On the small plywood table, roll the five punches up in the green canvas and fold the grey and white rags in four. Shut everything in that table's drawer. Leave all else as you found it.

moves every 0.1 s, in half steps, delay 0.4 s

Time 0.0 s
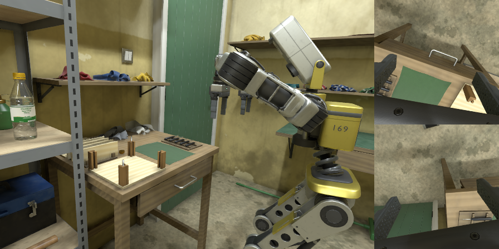C513 R577546527500600500452500412110e622502582 L533543470500600500453500412110e531498398

hold
B500500503
B501500512
B503500525
B504500538
L498500498 B505500549
R498500498 L500500498 B506500558
L500500498 B507501565
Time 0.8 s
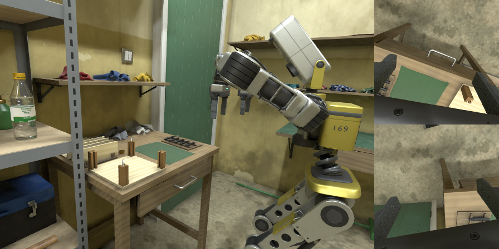C513 R574546525500600500455500411110e618502581 L532543466500600500456500410110e533498395

B507501571
B507501575
B508500577
B508500576
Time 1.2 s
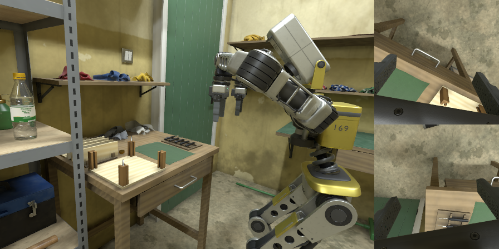C513 R562546515500600500471500404110e595502578 L530543450500600500471500404110e543498380

B508500574
B507501569
B506501562
B505500553
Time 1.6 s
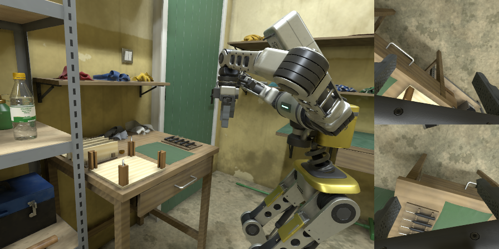C513 R549546499500600500494500400110e567502568 L533543428500600500494500400110e561498363

B504500543
L500500502 B503500531
B502500519
R502500502 L500500502 B502500507
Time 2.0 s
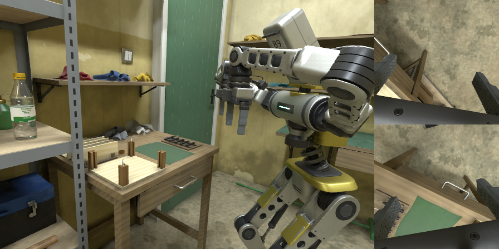C513 R541546483500600500513500401110e545502554 L538543411500600500513500401110e579498352

B508500501
R500500502 B520500499
L496502500 B534500500
B545500500
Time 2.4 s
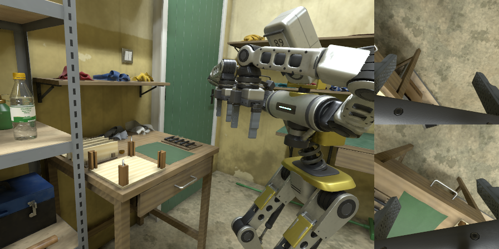C513 R539546477500600500519500402110e539502549 L541543405500600500519500402110e585498349

B554500500
B560500500
B563500501
B562500501
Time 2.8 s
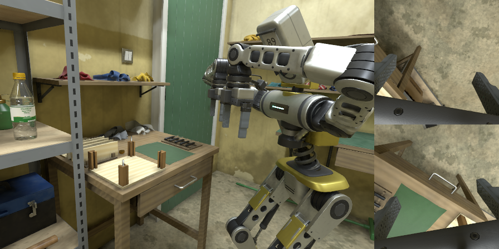C513 R527546475500600500519500402110e526502547 L528543403500600500519500402110e572498347

B558500500
B552500500
B543500500
B532500500
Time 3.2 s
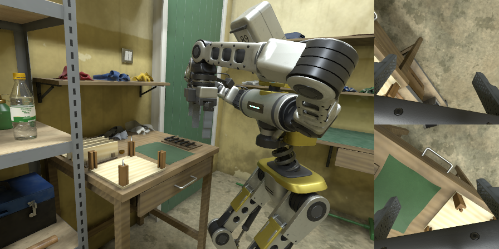C513 R500546470500600500519500402110e500502541 L502543398500600500519500402110e546498342

B519500500
B507500499
B500500493
B500500482
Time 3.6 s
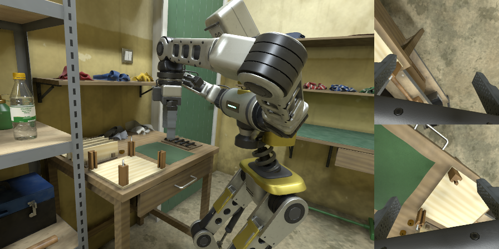C513 R481547466500600500519500402110e481503538 L483543394500600500519500402110e527498338

B502500471
B504500460
R500500502 L498500502 B505500451
B505500443
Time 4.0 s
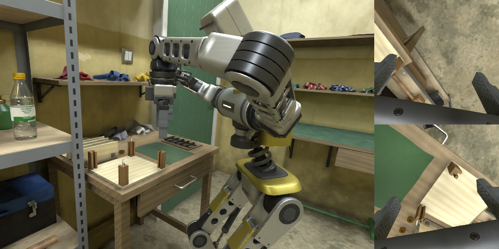C513 R480546468500600500517500401110e481502539 L480543396500600500517500401110e523498338

B506500435
B506499429
B506499425
R500500502 B506500422
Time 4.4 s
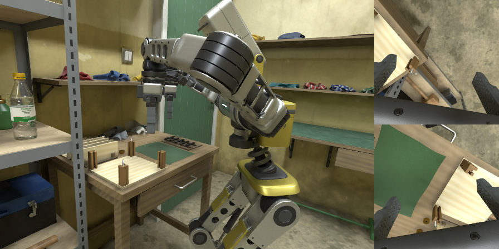C513 R481546479500600500503500400110e493503550 L471543408500600500503500400110e505498345

B507500421
L500500500 B507500421
B507499423
B506499427
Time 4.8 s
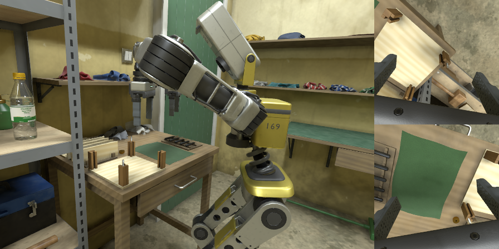C513 R487546497500600500480500402110e514503563 L461543430500600500481500402110e480498361

B505499432
B505500439
B505500447
B504500456
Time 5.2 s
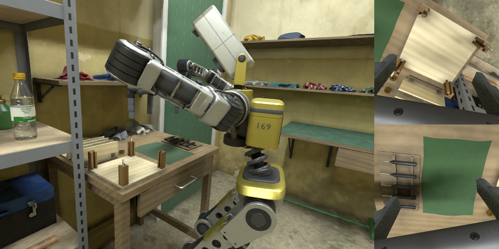C513 R498546515500600500456500410110e538503572 L456543457500600500456500410110e459498383

L500500498 B503500465
R500500498 B502500476
B501500487
R498500498 L498500498
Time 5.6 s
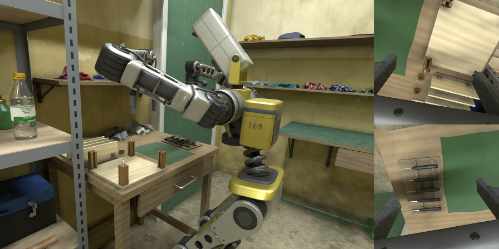C513 R505546524500600500444500417110e556503574 L455543472500600500444500417110e447498401

hold
hold
hold
hold
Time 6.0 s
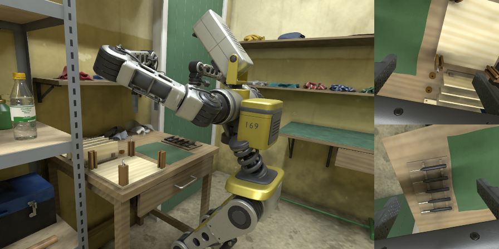C513 R508546526500600500440500420110e561503574 L456543476500600500440500420110e444498406

R500502500500504500460 L498500500
R500506500500510500460 L496500498502502502500
R500510502500514500460 L494500495502504504500
R500514502500520500460 L492500495502504504500
R500518504500526500460 L488502495503506506500
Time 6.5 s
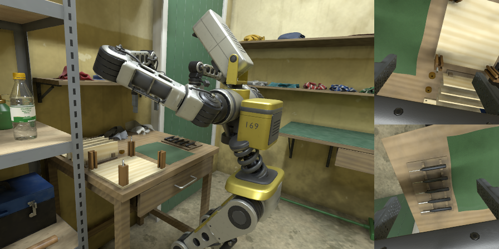C513 R508546526500600500439500421110e561503574 L456543476500600500440500420110e444498406

R500520504500530500475 L486502495503506508500
R500520504500530500500 L486500495503506506500
R500520504500530500500 L486500495503506506500
R500520504500530500500 L487502493503506506500
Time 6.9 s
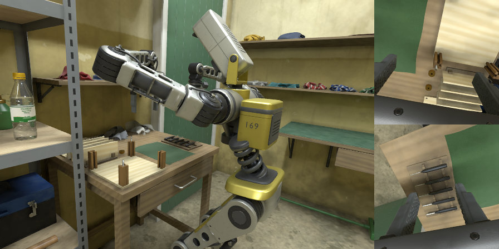C513 R508549526500600500428500430030e561503574 L454543475496600502438499422110e444499404

R500520502500532500500 L487502493503506508500
R500520502500532500500e504498500 L486500495503508508500
R500520504500530500500 L486500495503508508500
R500520504500530500500 L489500493503506506500
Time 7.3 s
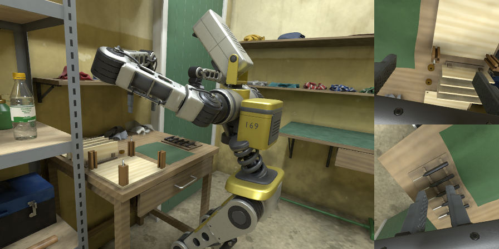C513 R508554527500600500414500448027e562505575 L451543474491600505434498425110e444500401

R500520504500532500500 L489500493503506506500
R502520504500532500500 L487500493503506506500
R500520504500530500500 L486502495503506508500
R500520504500530500500 L486502495503506508500
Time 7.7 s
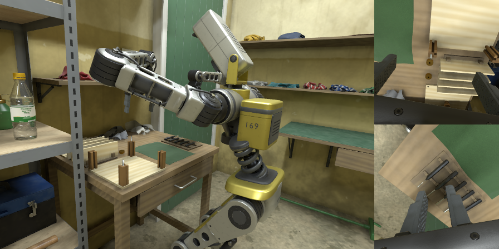C513 R508558528500600500405500470027e562505575 L448543472486599508431496428110e444501398

R500520504500530500500 L487500493503506506500
R500520504500532500500 L487500493503508506500
R500520502500532500500 L488502495503508508500
R500520502500530500500e500500500 L486502495503506508500
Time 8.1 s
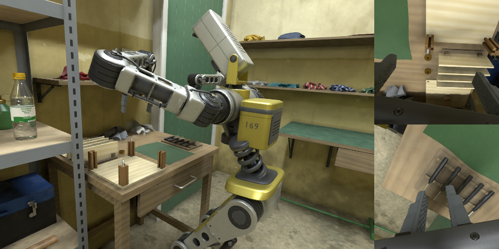C513 R508563529500600500400500493027e563506576 L445543471481598511428494431110e445503395

R500520504500530500500e502498500 L487500493503506506500
R500520504500530500500 L487500493503506506500
R500520504500530500500 L488500495503506506500
R500522504500532500500 L486500495503506508500
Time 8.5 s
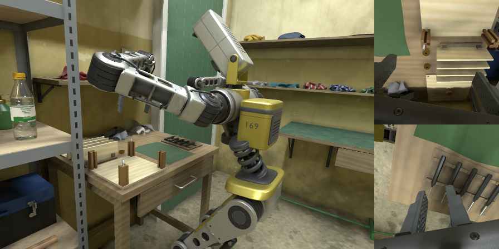C513 R508567529500600500401500517027e563507576 L443544470476596515424491435110e445504392

R500520502500532500500 L486500495503508508500
R500520502500530500500 L489502493503508506500
R500522504500530500500 L489502493503506506500
R500528504500530500500 L486500495503506508500
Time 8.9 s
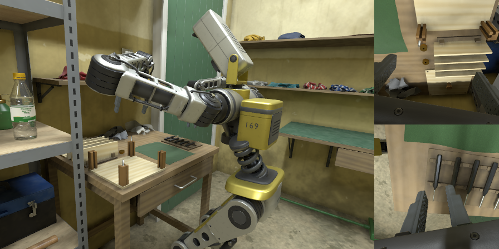C513 R508572530500600500408500539027e563508576 L440543468472594518422489439110e446506388

R500534504500526500500 L486500495503506508500
R502542502500514500500 L488500495503506506500
R500548500 L490500495504504504500
R500544500e488514499 L494500497502504504500
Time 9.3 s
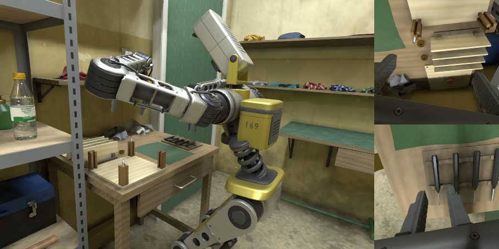C513 R508577531500600500419500559027e562511577 L437544467468592522419486442110e447508385

R500532500 L496500498
R500516500
R500506500
hold
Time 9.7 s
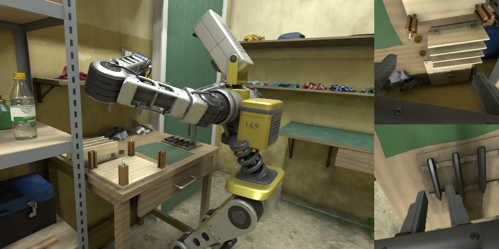C513 R508586531501600500423501564027e561515577 L435544466465590525418484445110e448510382

R500500500
R500502500
R500514500
R500526500
R500532500
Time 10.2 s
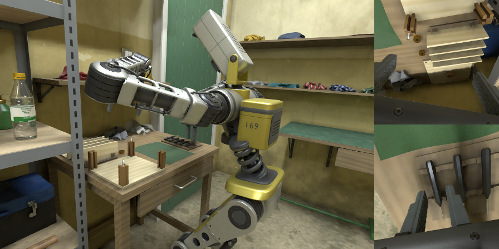C513 R508588531500600500423500564027e560515577 L435544466465590525418483445110e448510382

R500532500
R502520498
hold
R500500500
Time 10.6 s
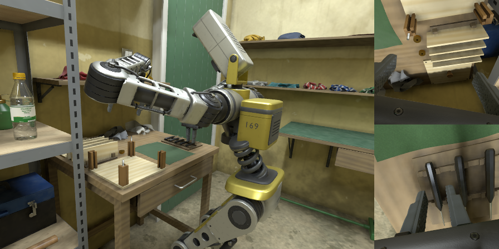C513 R508594531500600500423501564027e559518578 L435544466465590525418483445110e448510382

hold
R500500500500502500473
hold
hold
hold
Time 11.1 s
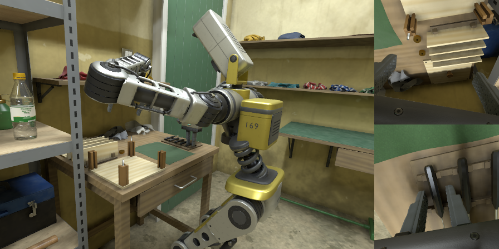C513 R508596531500600500423500564027e559519578 L435544466465590525418483445110e448510382

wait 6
R500488500
R500476500
R496464498
R489460491
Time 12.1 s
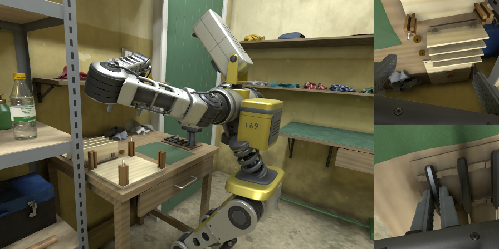C513 R508596531500600500424500565010e559519578 L435544466465590525418483445110e448510382

R471472471500498500500
R454486456
R445496445500498500500e423488469
R441498442500498500500
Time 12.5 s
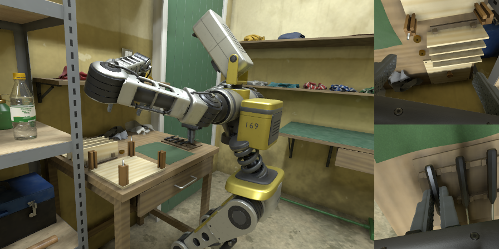C513 R508590531500600500424500565010e559516577 L435544466465590525418483445110e448510382

R439500442
R441500442500498502500
R441500442500496502500
R441500442
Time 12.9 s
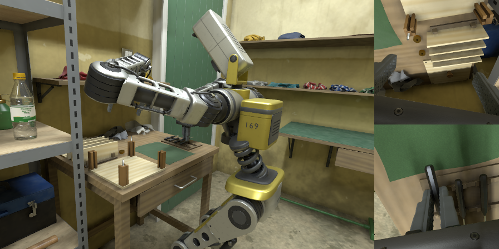C513 R498587521501600500423500563010e543514570 L435544466465590525418483445110e448510382

R447508447
R456518456
R470532473500498502500
R487542489
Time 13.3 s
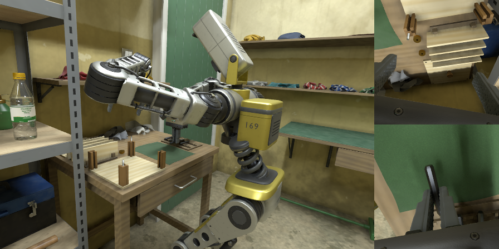C513 R485587508500600500421500562010e528515560 L435544466465590525418483445110e448510382

R498540498
R500530500
R500516500
hold
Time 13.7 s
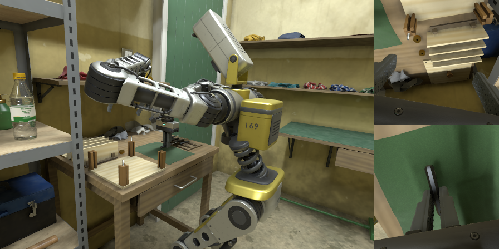C513 R477592500500600500421500561010e521520554 L435544466465590525418483445110e448510382

hold
hold
R500500500
R500502500
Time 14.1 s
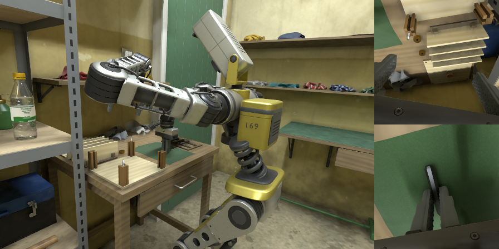C513 R477598500500600500421500561010e520522553 L435544466465590525418483445110e448510382

R500504500
R500504500
R500504500
R500504500
R500504500
R500504500
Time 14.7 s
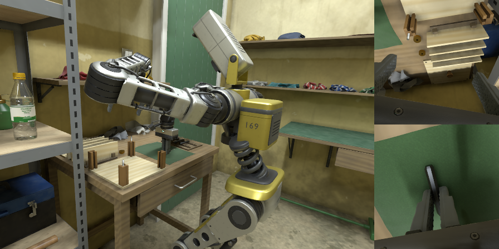C513 R477598500500600500421500561010e520522553 L435544466465590525418483445110e448510382

R500504500
R500504500
R500506500
R500500500
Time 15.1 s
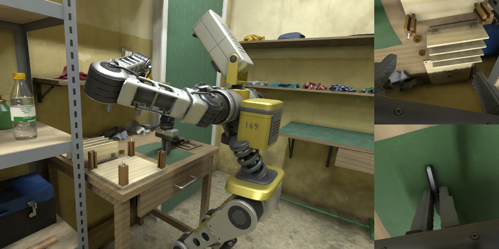C513 R477599500500600500421500561010e520523553 L435544466465590525418483445110e448510382

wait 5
R500500500500500500516
hold
hold
hold
hold
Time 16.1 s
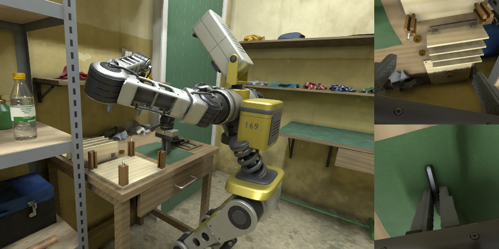C513 R477599500500600500421500561024e520523553 L435544466465590525418483445110e448510382

R500488500
R500474500
R500460500
R504452504
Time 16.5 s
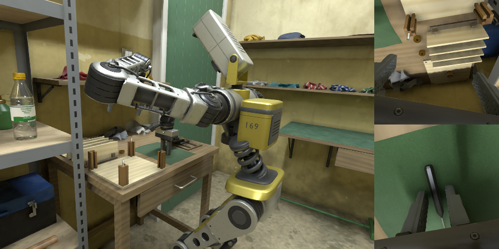C513 R477599500500600500421500561026e520523553 L435544466465590525418483445110e448510382

R512456521
R526468541500502498500
R537482558
R544494568500502500500
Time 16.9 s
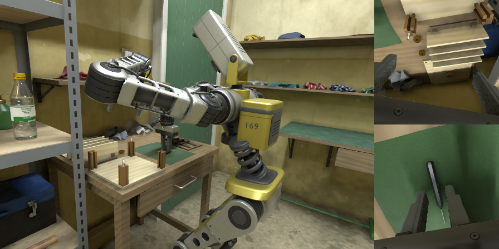C513 R477592500499600500421499561026e521519554 L435544466465590525418483445110e448510382

R548500573500502500500
R548502573
R548502573500502498500
R548502573500504498500e575496537
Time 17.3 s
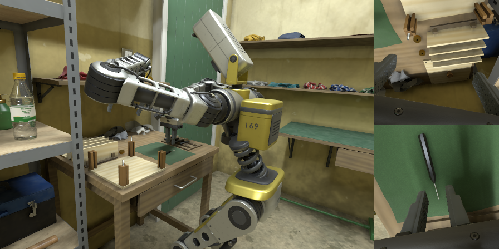C513 R484587512500600500422500562026e532516563 L435544466465590526418484445110e448510382

R546502570
R540506564500502500500
R528522543
R514538521
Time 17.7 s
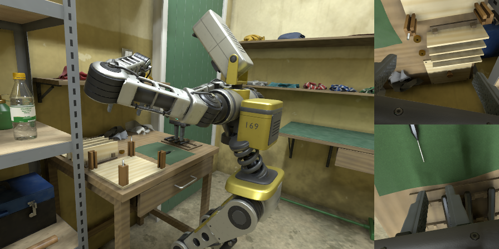C513 R494587528500600500423500564026e548516573 L435544466465590525418484445110e448510382

R503538508
R500530502
R500516500
hold
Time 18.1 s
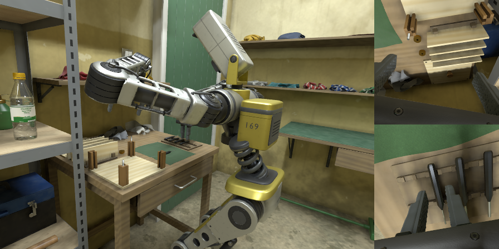C513 R501592537500600500423500564026e558519577 L435544466465590525418483445110e448510382

R500500500
hold
R500500500500500500474
hold
